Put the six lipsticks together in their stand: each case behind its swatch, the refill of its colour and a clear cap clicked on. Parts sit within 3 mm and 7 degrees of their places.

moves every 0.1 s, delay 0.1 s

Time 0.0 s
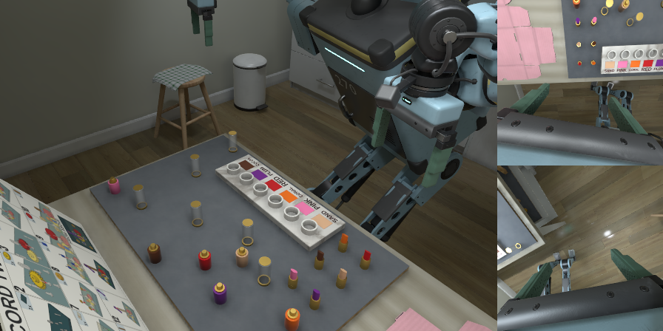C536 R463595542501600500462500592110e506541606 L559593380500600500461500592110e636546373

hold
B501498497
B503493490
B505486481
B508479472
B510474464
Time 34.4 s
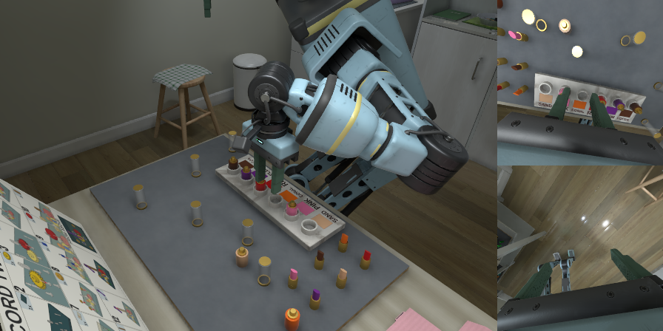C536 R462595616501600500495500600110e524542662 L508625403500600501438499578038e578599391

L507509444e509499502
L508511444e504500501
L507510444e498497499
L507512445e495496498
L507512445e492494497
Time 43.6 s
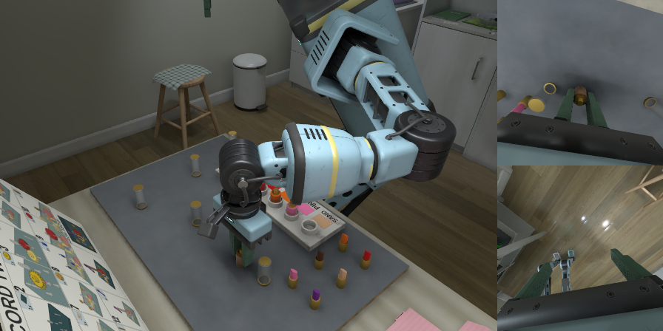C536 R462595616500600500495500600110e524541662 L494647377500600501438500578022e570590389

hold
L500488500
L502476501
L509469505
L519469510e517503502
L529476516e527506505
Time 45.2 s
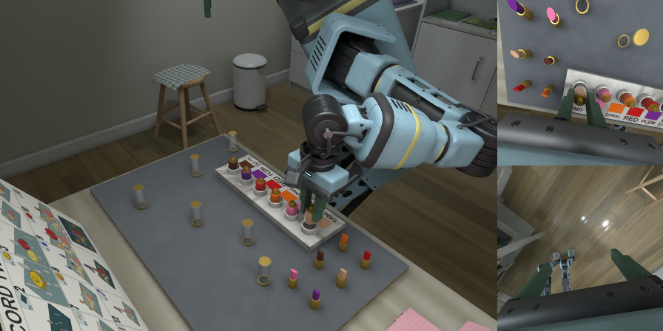C536 R462595616501600500495500600110e524542662 L529636395500600500438500578022e603597401

hold
L500503499
L500507499
L500511499
L500513500
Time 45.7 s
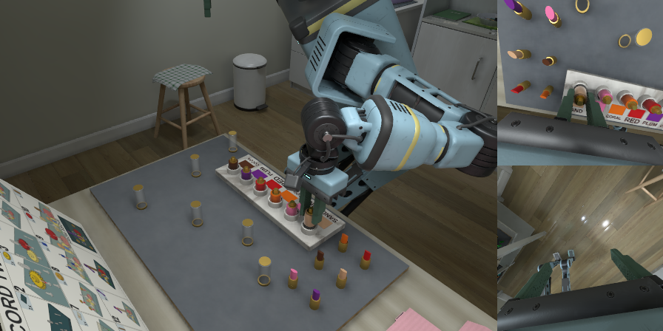C536 R462595616500600500495500600110e524542662 L529637395500600501438500578022e604597402

L500512500
L500509500
L500504500
hold
L500501500
hold
L500501500500500500516
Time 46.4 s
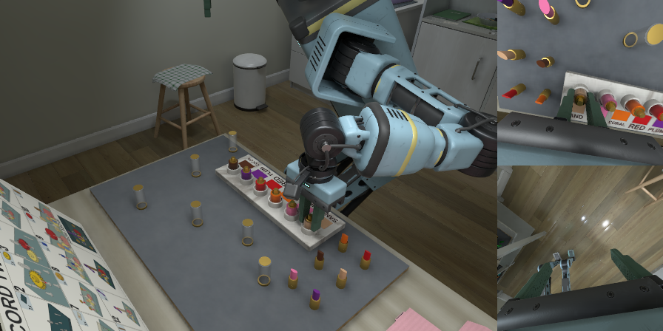C536 R462595616500600500495500600110e524542662 L529642395500600500438500578022e604598402

hold
hold
hold
L500498500
L500489500
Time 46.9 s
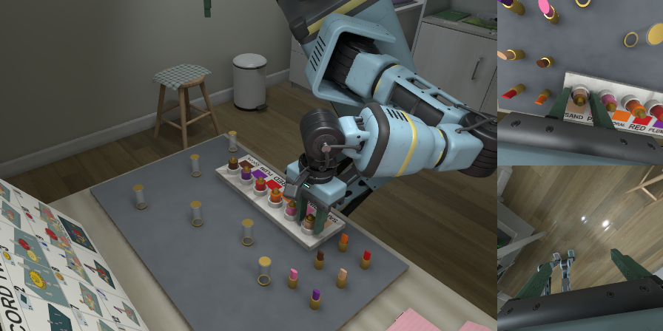C536 R462595616500600500495500600110e524542662 L529642395500600500438500578038e604598402

L500478499
L500468496
L501464490e496488495
L503472477e498483496
L505486466500500500493e497488497
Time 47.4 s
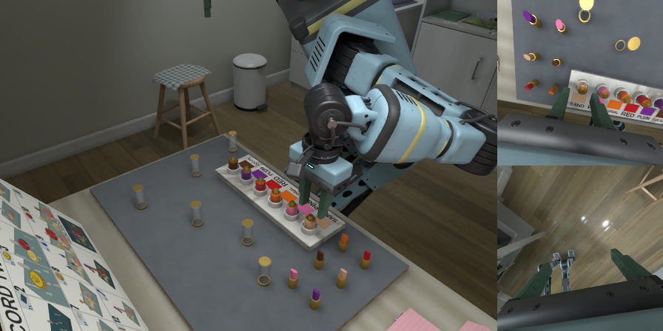C536 R462595616501600500495500600110e524542662 L529628391500600500438500578038e603596401

L505503461
L505515463
L504521475
L502521488
L501513496
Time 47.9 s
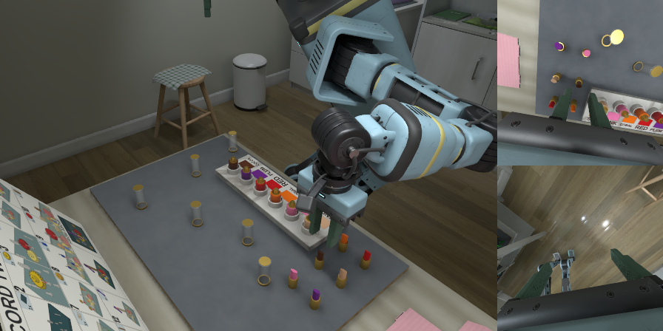C536 R462595616500600500495500600110e524542662 L531633374500600501438499578031e602594400

L500505499
hold
hold
L500515501
L500529502
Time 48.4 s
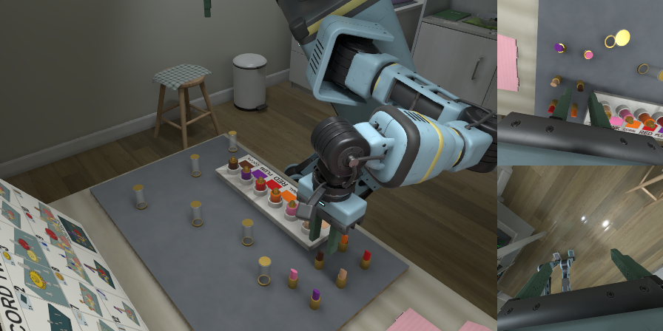C536 R462595616500600500495500600110e524542662 L531637374500600500438500578031e602594400

L500530501
L499522500
L500513500e500498500
L500507500
hold
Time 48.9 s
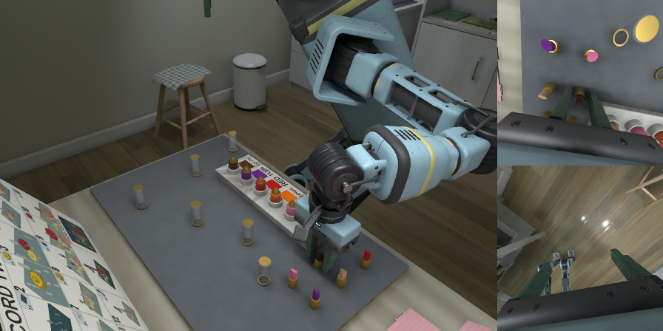C536 R462595616500600500495500600110e524542662 L531647374500600500438500578031e603595401

L500501500
L500500500500500500469
hold
hold
hold
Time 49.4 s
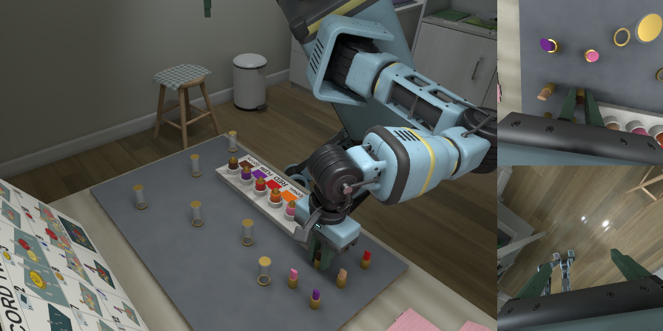C536 R462595616501600500495500600110e524542662 L531648374500600500438500578016e603595401

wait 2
L500487501
L498474504
L490470516
L481472530
L476478539
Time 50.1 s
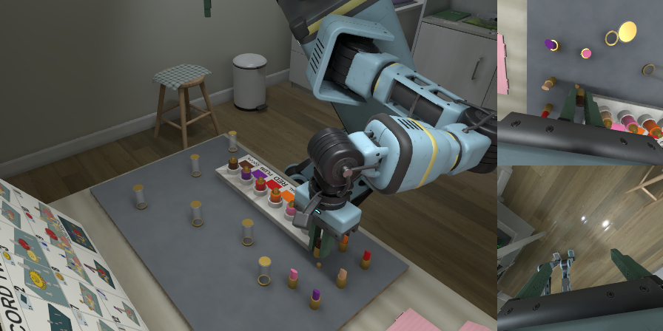C536 R462595616500600500495500600110e524542662 L528638379500600500438500578016e601594399

L474484542e480493489
L473489544
L473492545
L472493544
L472494544
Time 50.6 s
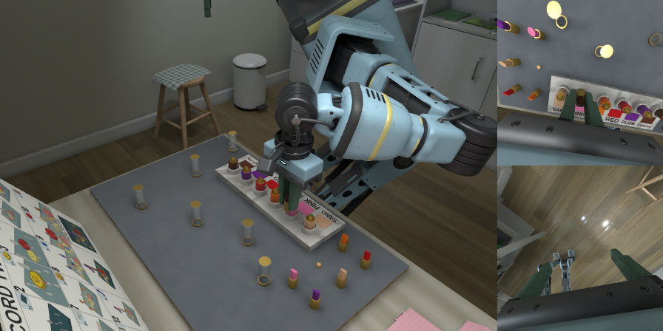C536 R462595616501600500495500600110e524542662 L516631400500600500438500578016e591592395

L473496545500500500500
L473497545
L472498545
L472499545
L472500544
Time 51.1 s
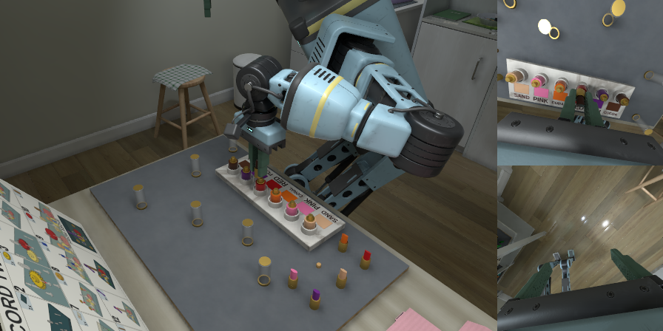C536 R462595616500600500495500600110e524542662 L500629427500600500438500578016e563586389

L473501543
L478503537
L483504528
L491503514
L497501504
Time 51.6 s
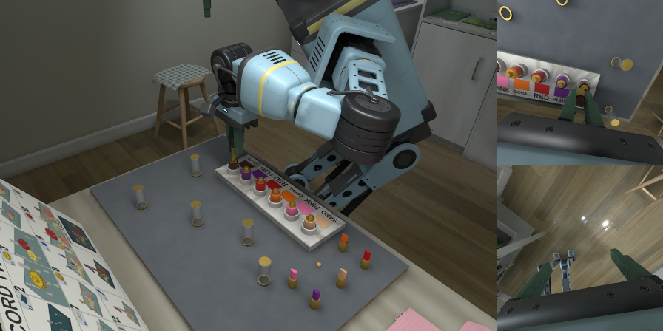C536 R462595616501600500495500600110e524542662 L489630445501600501438500578016e544582391

hold
hold
L501503499
L501506499
L501509499
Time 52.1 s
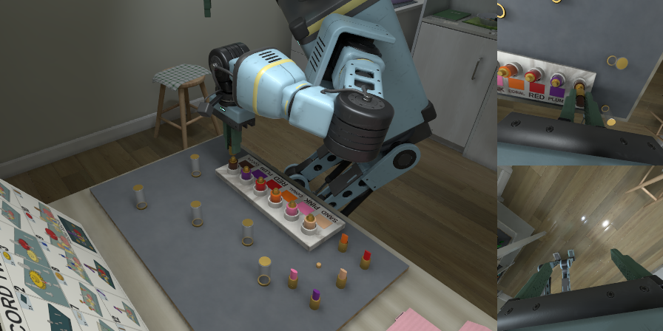C536 R462595616501600500495500600110e524542662 L489631446500600501438499578016e543582391

L500511499
L500511499
L500511500
L500511500
L500514500
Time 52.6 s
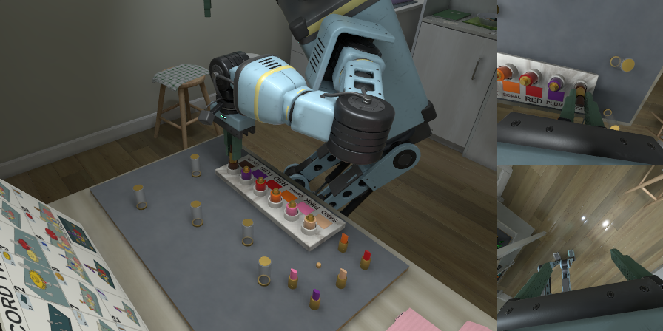C536 R462595617500600500495500600110e524542662 L489635446500600501438499578016e543583391

L500514499
L500512499
L500503499
L500495499
L500493500
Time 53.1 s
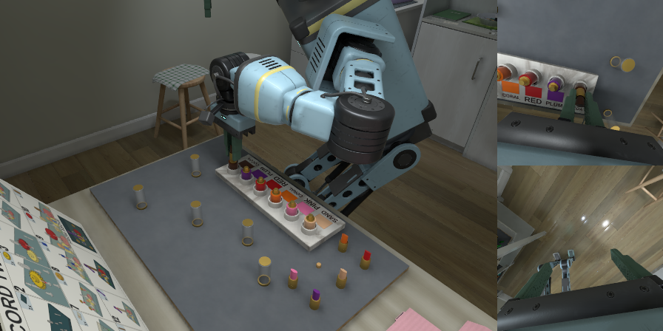C536 R462595616501600500495500600110e524542662 L489635446501600501438499578016e543583391

hold
hold
hold
L500503500
L500507500500500500515
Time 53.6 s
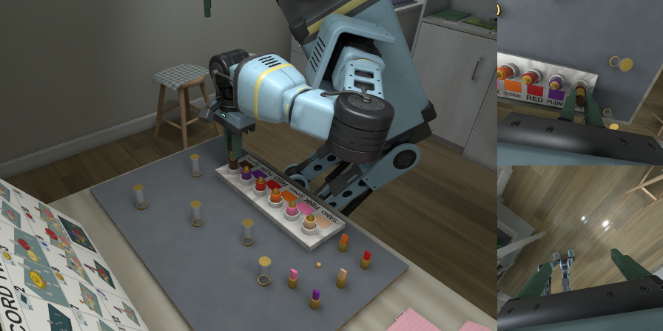C536 R462595616500600500495500600110e524542662 L489634446500600501438499578016e543582391

hold
hold
hold
L500498500
L500486500
L500472499
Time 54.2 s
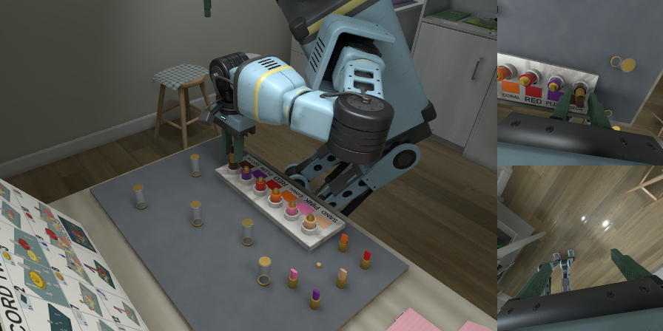C536 R462595616500600500495500600110e524542662 L489635446500600501438499578031e543582391

L502459496
L504454490
L511463474
L517478459
L521493451
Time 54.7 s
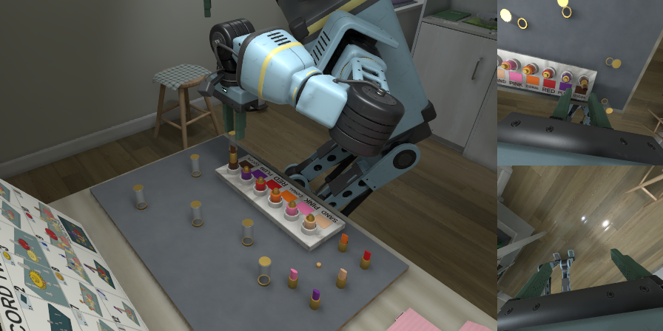C536 R462595617501600500495500600110e524542662 L491616441500600501438499578031e547579390

L521501449
L521507449e542518500
L521510450e540515502
L521512450e538513504
L521514450
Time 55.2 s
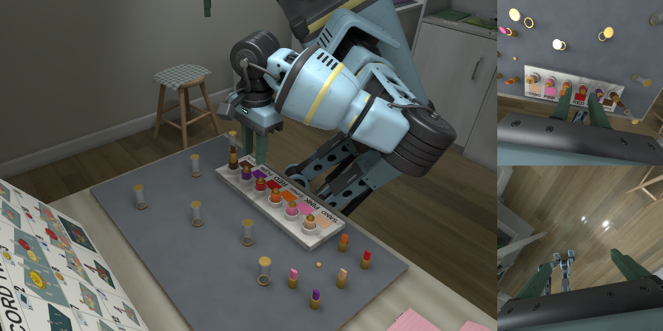C536 R462595616500600500495500600110e524542662 L503617411500600501438499578031e574590390

L521514451500500500500
L520515451
L520516451
L520516451
L520517452e514502505
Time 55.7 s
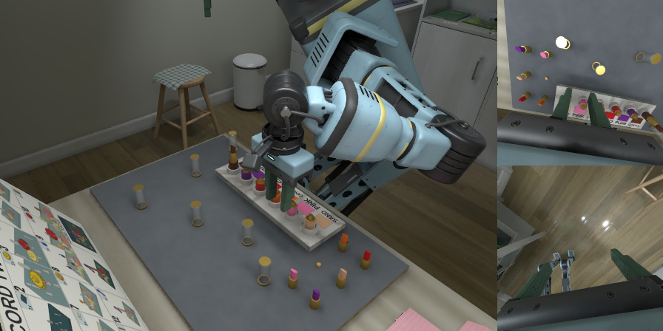C536 R462595616500600500495500600110e524542662 L513625384500600501438499578031e586595393

L519517452e511500504
L519516451e506498502
L519516452
L516513460
L511508470
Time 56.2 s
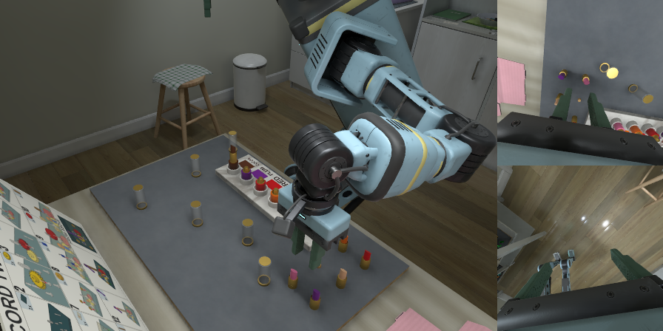C536 R462595616500600500495500600110e524542662 L523632361500600501438499578031e589595394

L505504484
L501501495
hold
hold
hold
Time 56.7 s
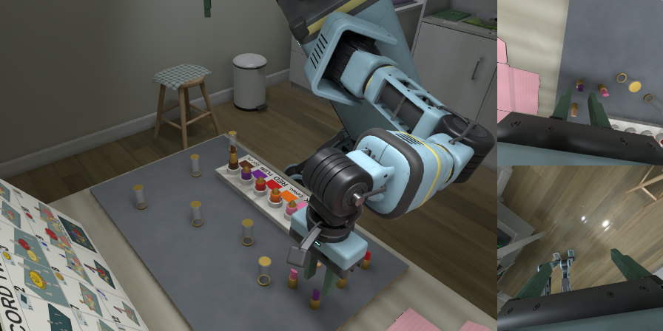C536 R462595616500600500495500600110e524542662 L526635353500600500438500578031e589595394

hold
L500516500
L500530500
L500530500
L500521500
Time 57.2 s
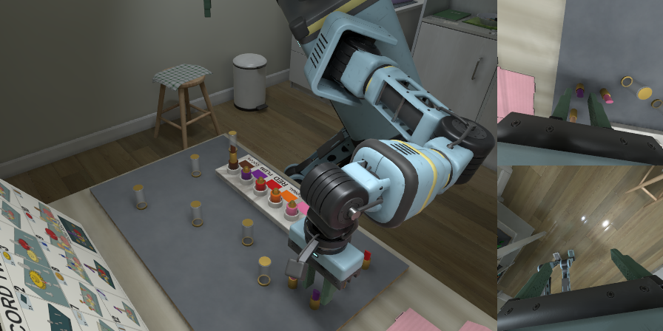C536 R462595616500600500495500600110e524542662 L526642353500600500438500578031e589596394

L500513500
L500507500
L500503500
hold
hold
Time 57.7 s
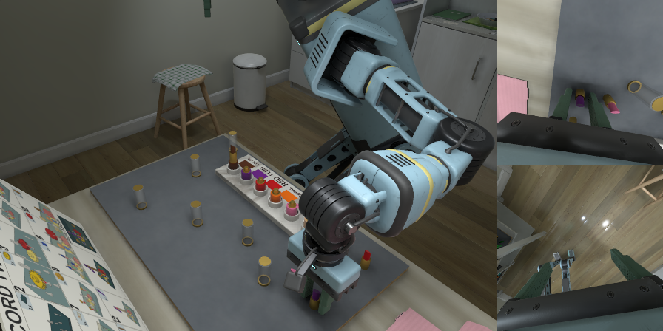C536 R462595616500600500495500600110e524542662 L526648353500600500438500578031e590597395

L500500500500500500469
hold
hold
hold
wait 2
L500486501
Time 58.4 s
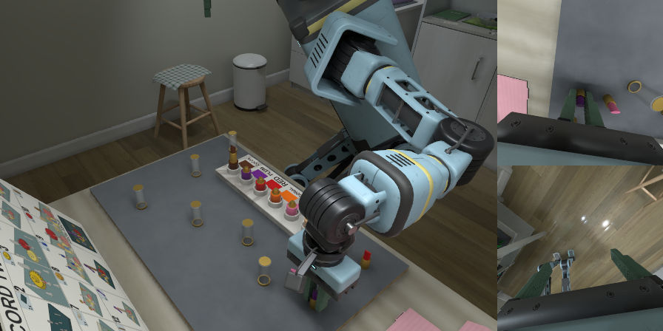C536 R462595616500600500495500600110e524542662 L526648353500600500438500578016e590597395

L499472504
L494466518e502494500
L488467533
L484474544
L482482549
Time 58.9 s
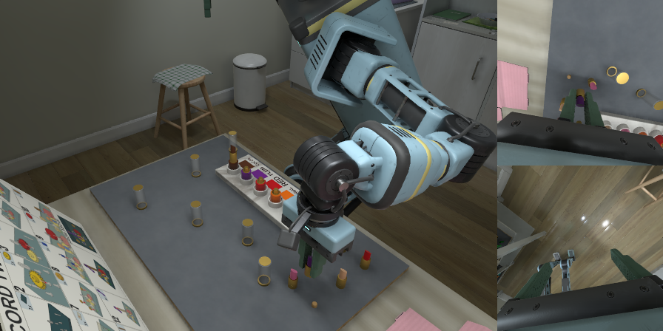C536 R462595616501600500495500600110e524542662 L522633362500600500438500578016e590595395

L481489552
L480492553
L480494553e490496496
L480496553e485493494
L480498553e482493494
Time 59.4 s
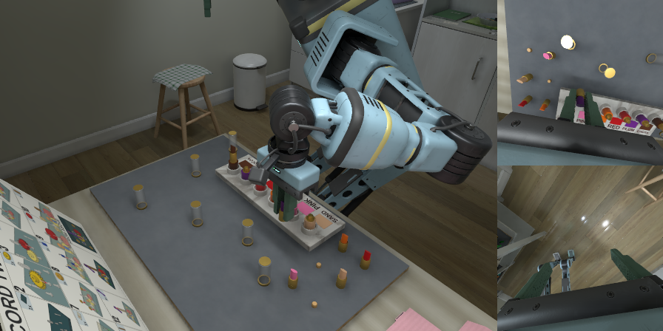C536 R462595616500600500495500600110e524541662 L513628390500600500438500578016e587595394

L480500554e476494493
L479499554e473489492
L481503553e468490493
L480503553500500500500e463487493
L480503552
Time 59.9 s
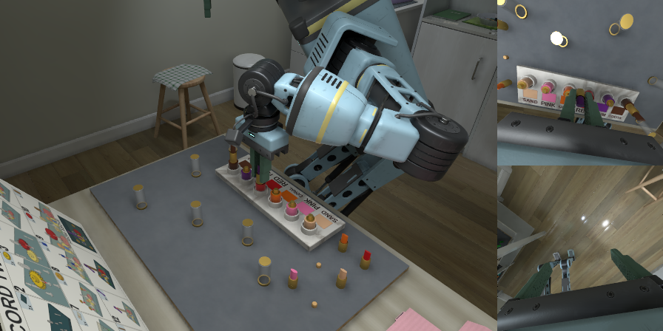C536 R462595616500600500495500600110e524542662 L502628421500600500438500578016e570589389

L484505544
L488505532
L494503517
L498501506
hold
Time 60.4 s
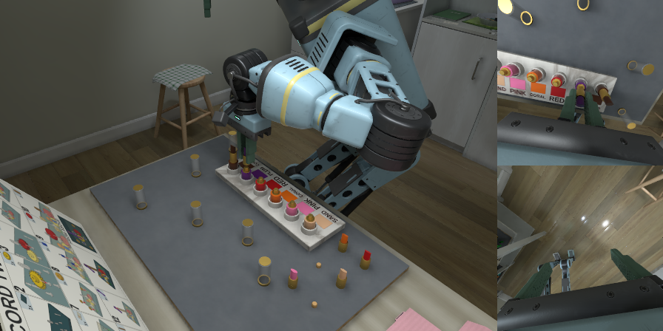C536 R462595616501600500495500600110e524542662 L497630436500600500438500578016e557585389

hold
L500503499
L499507499
L500510499
L500511500
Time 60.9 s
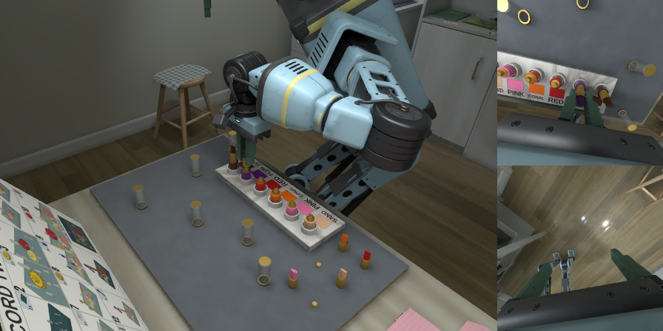C536 R462595616500600500495500600110e524542662 L497632436500600501438500578016e557585389

L500511500
L500511500
L500511500
L500515499
hold
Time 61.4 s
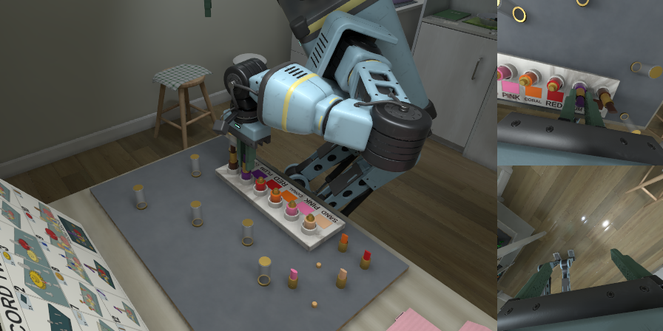C536 R462595617500600500495500600110e524542662 L497636436500600500438500578016e558585389

L500512499
L500504499
L501495499
L501494500
L500495500
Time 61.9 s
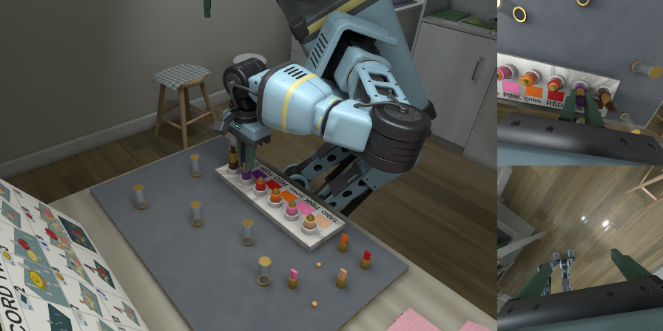C536 R462595616501600500495500600110e524542662 L497634436500600501438500578016e558585389

hold
hold
L500504500
L500508500500500500515
L500506500
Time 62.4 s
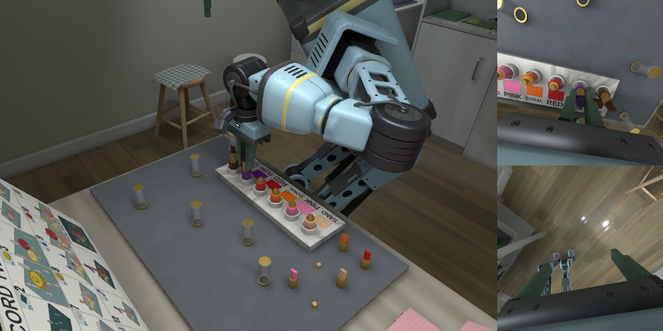C536 R462595616500600500495500600110e524542662 L497635436500600501438500578016e558585389

hold
hold
L500498500
L500487500
L500473500
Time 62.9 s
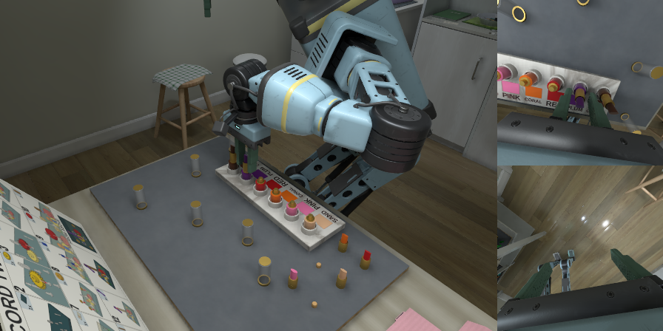C536 R462595616500600500495500600110e524542662 L497635436501600501438500578031e558585389

L502460498
L506454494
L517462482
L528477471
Re501500500 L535492464e545521503
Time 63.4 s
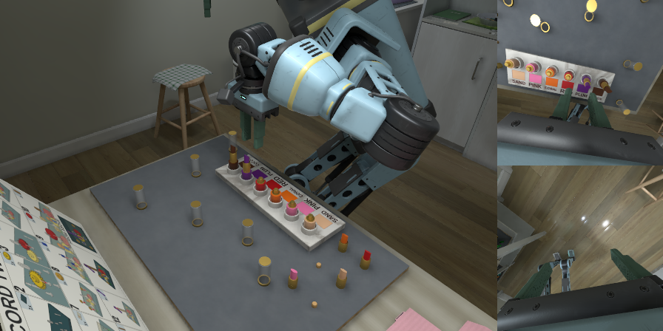C536 R462595616501600500495500600110e524542662 L503615429500600500438500578031e564586389

L536502462e550524506
L537510462500500499500e551520511
L536513462e553511515
L536515462500500500500e554502519
L536516463e551500522
